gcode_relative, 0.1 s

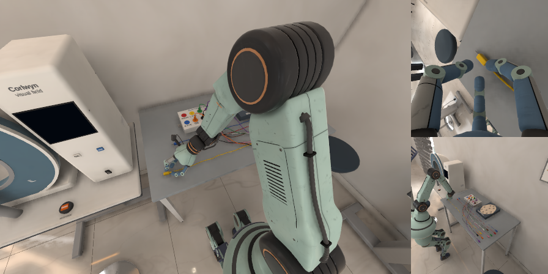R 360 221 42, 3 70 -71, -1 -71 -70, 24, tips 0 -20 146, 17 10 147, -17 10 146. Base. Head -22 52. Camera 46 182 629, 57 -23 -79, -37 -93 0

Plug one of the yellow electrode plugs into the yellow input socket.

G91 G1 X0.9 Y6.4 Z-4.7 A0.0 B0.0 C-0.6 S23.9
